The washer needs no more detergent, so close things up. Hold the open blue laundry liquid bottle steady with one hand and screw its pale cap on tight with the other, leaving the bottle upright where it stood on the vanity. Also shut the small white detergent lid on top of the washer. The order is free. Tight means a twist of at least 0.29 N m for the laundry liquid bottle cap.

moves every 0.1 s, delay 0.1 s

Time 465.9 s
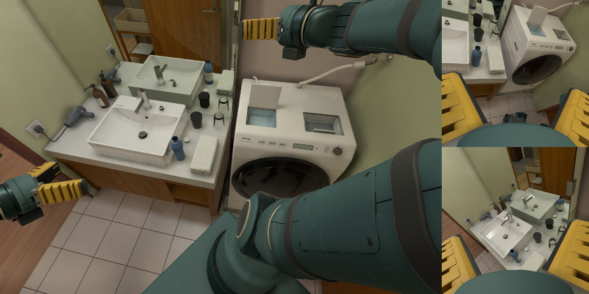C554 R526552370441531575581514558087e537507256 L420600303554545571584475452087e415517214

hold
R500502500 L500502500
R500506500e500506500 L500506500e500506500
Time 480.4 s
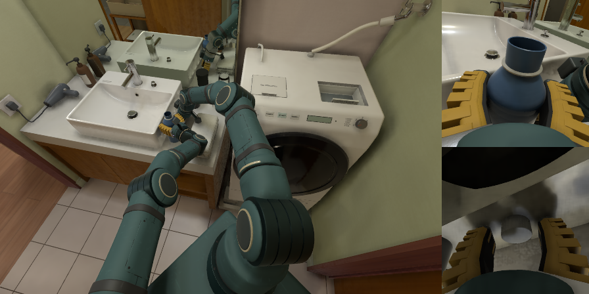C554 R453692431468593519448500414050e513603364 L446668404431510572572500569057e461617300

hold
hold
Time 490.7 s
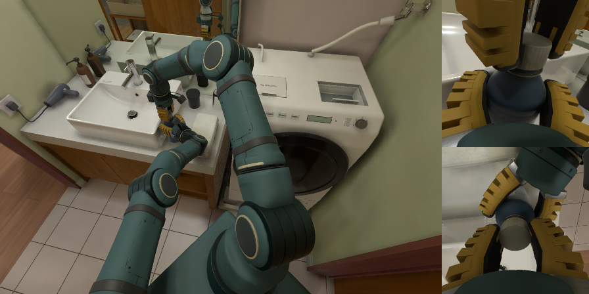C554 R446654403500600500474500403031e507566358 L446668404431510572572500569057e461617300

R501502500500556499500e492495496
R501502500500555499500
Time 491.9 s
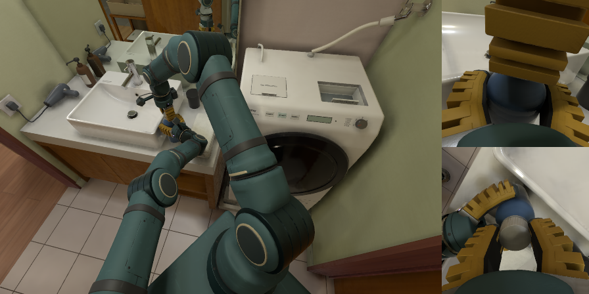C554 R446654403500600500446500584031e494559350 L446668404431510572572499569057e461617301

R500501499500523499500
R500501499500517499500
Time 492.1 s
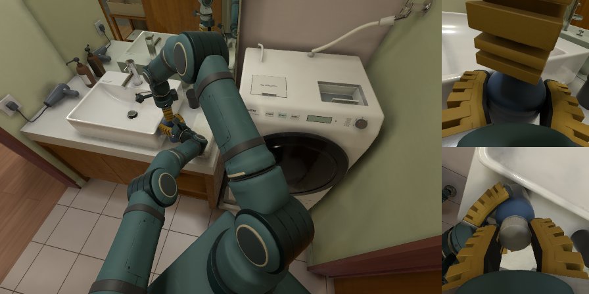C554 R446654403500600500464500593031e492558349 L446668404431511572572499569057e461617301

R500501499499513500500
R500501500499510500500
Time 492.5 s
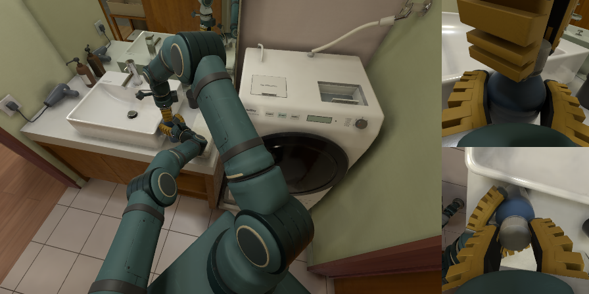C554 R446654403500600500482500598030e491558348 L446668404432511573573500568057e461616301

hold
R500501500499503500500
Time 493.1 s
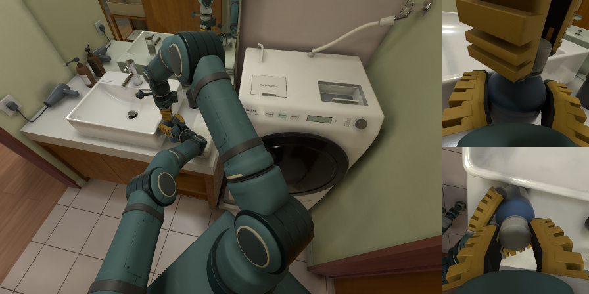C554 R447654403500600500485500599030e490558348 L446668404432511572573499569057e460616301

R500501500500504500500
hold
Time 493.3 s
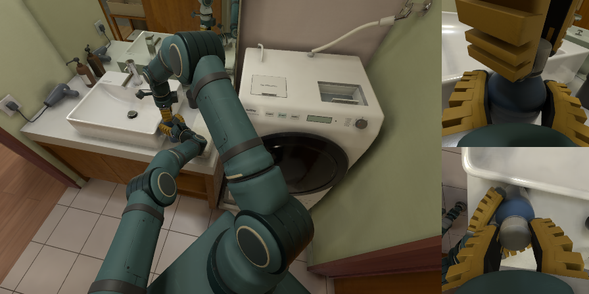C554 R447654403500600500487500599030e490558348 L446668404432511573573499568056e461616301

hold
R499501500499502499525
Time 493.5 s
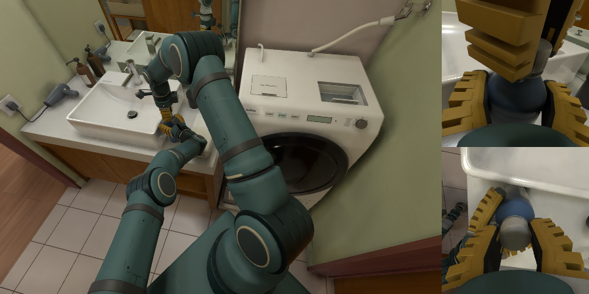C554 R447654403500600500487500599030e490558348 L446668404432511573573499568056e460616301

hold
R500501499500501500500
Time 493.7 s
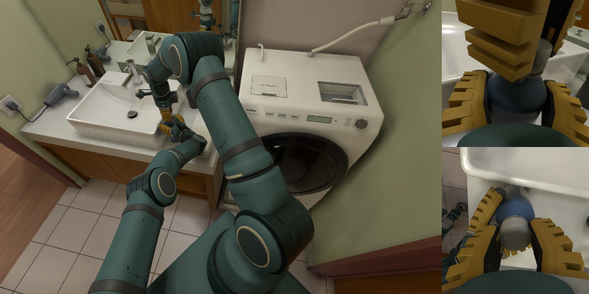C554 R447654403501600500488500599030e490558348 L445668404432511573573499568056e460616301

R500501499
hold
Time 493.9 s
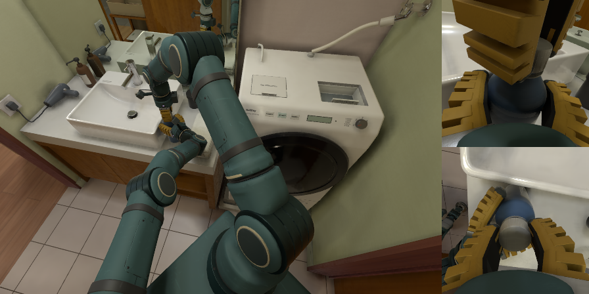C554 R447654403500600501488499599045e490558348 L446668404432510573573499569056e460616301

hold
L500500500500500500513
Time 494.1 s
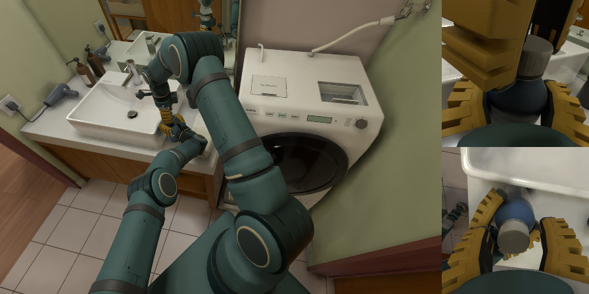C554 R447655402500600500488500599054e490558348 L446668404431511572572500569056e461617300

R500500501
hold
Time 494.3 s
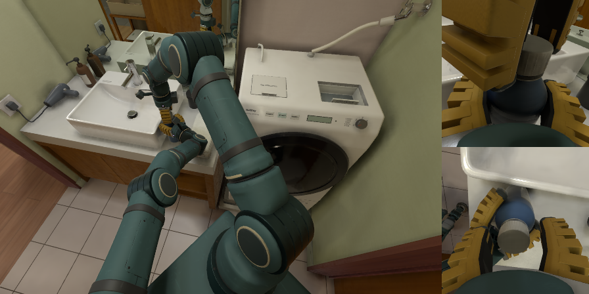C554 R446654403500600500489500599054e490558348 L446668404431511572572500569056e461617300

hold
hold
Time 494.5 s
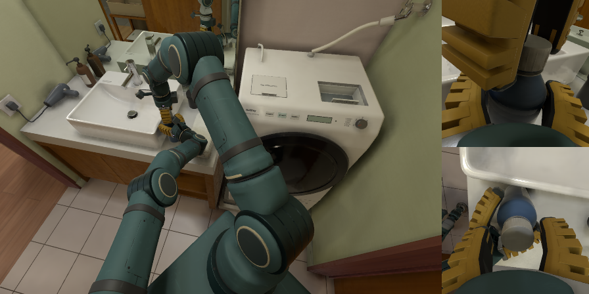C554 R446655403500600500489500599054e490558348 L446668404431511572572500569072e461617300

hold
hold
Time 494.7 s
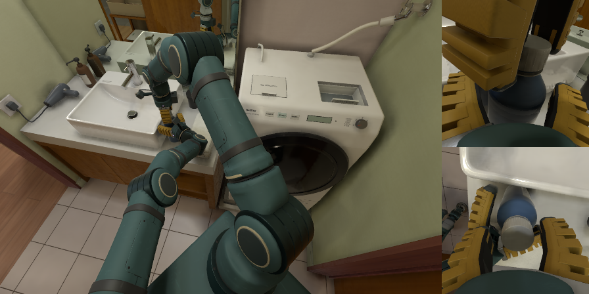C554 R446655403500600500489500599054e490558348 L446668404431511572572500569073e461617300

hold
R500496500 L501499499
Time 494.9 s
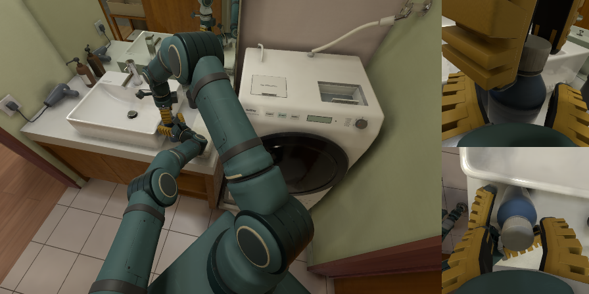C554 R447655403500600500489500599054e490558348 L446668404431511572572500569073e461617300

R500492500 L502497497
R501484500 L505494494
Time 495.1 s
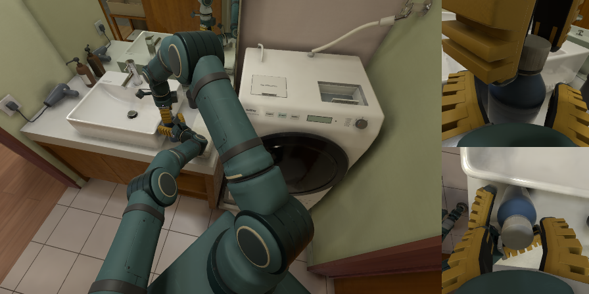C554 R446653403500600500489500599054e490557348 L446668403431510572572500569073e460615301

R502477501501499501500 L508492492
R504472503504497503500 L510489490499500499500
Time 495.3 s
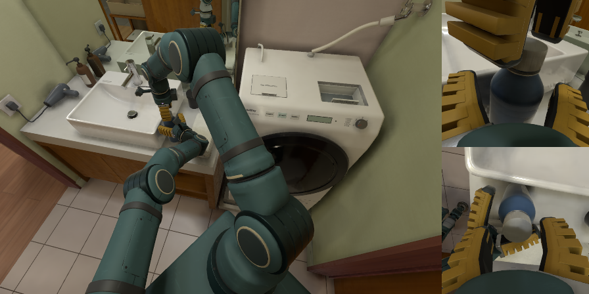C554 R447650403500600500488500599054e491556347 L447667402431511572572500569073e460613301

R507471505507495504500e518477494 L512487488498500498500
R510471507509493505500 L514486486495500496500
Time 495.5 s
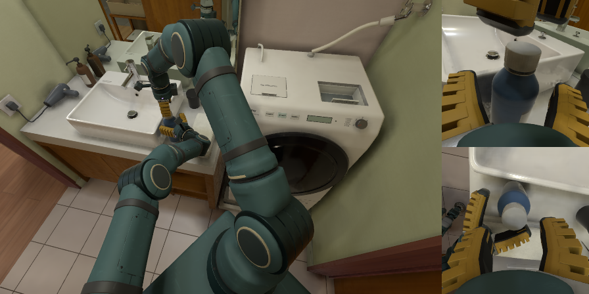C554 R448642404497600506484494599054e495549345 L450663399432512572572500569073e458605302

R513472509511492506500 L516486484493500493500
R514471510513492506500 L516485483491500491500
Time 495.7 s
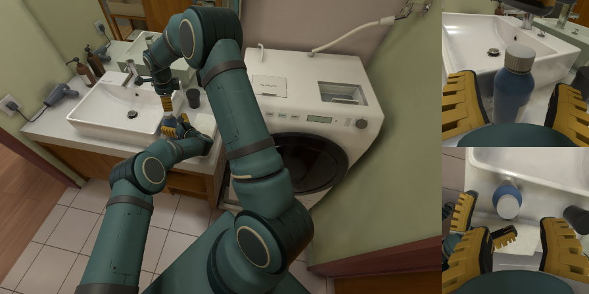C554 R450637405493599511480487597054e498546344 L453661396432517571573500569073e457601302

R514472509513492506500 L515487484491500491500
R513474509512492505500 L512490488493500494500
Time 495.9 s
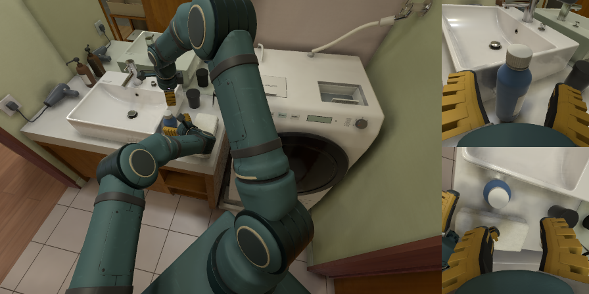C554 R453630408487597521475477594054e503540342 L456657392434527570573500569073e454594303

R512476509511493505500 L508494493495500496500
R509482506509495503500 L503498497
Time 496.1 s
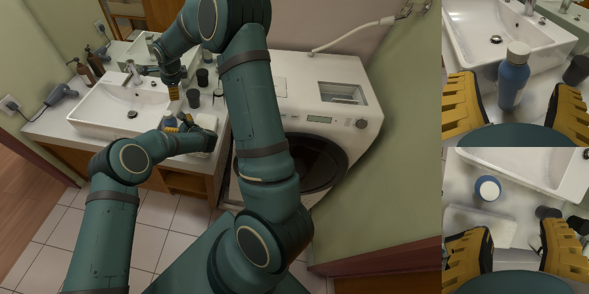C554 R456625409482594528471467590054e507535339 L459656390435533569573500569073e452589302

R505489503505497502500
R501496502502498501500 L500501500
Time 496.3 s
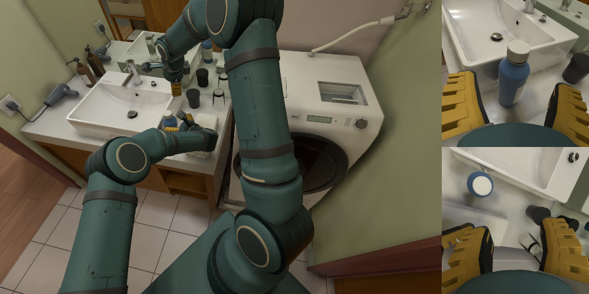C554 R458621410479592534468461586054e512532337 L459655390435534568573500569073e451587302

hold
R500500500
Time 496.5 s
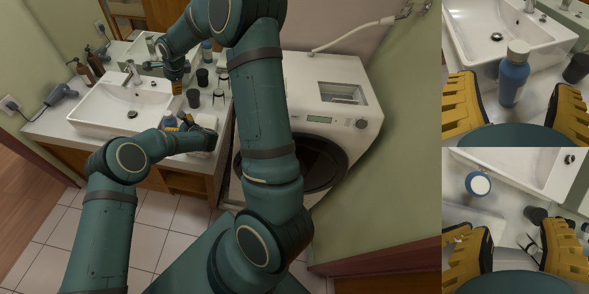C554 R458621411478591534468460586054e512532336 L459655389435534568573500569073e451587302

hold
hold
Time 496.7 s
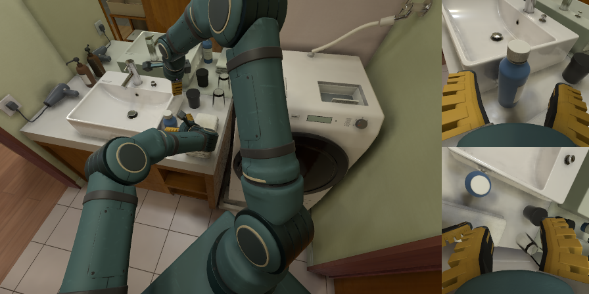C554 R458621411478591534468460586054e512532337 L459655390435534568573500569073e451587302

hold
hold
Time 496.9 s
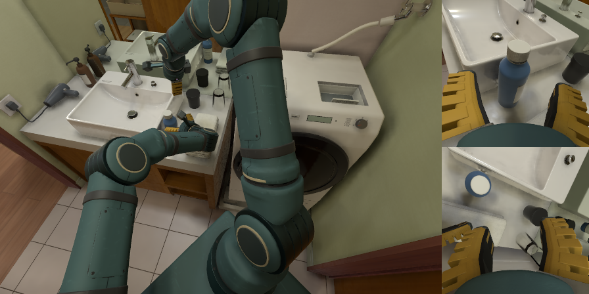C554 R458621411478591534468460586054e512532336 L459655390435534568573500569073e451587302

hold
hold
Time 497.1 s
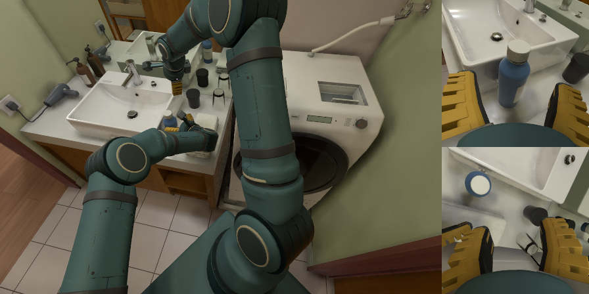C554 R458621411478591534468460586054e512532336 L459655390435534568573500569073e451587302

hold
hold
